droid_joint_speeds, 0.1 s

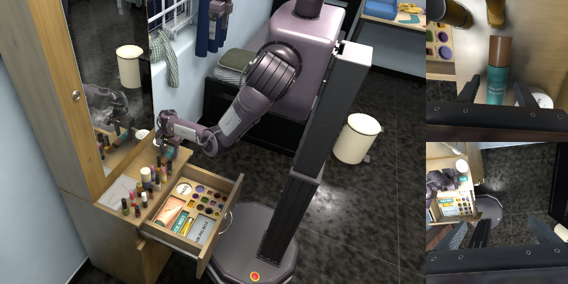R joints 153 44 -130 123 -76 40 158, 392 -210 1241, 0 0 -100, 0 -100 0, 110. L joints 20 -1 -29 54 -27 -70 143, 476 48 735, 0 0 -100, 100 0 0, 60. Torso joints 853. Base. Camera -35 886 1730, 25 -69 -68, -91 -41 8

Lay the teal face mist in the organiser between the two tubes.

[0.00, 0.00, 0.00, 0.00, 0.00, 0.00, 0.00, 0.00, 0.01, -0.01, 0.01, -0.01, 0.00, 0.00, 0.00, 0.73, 0.000, 0.000, 0.000, 0.00]
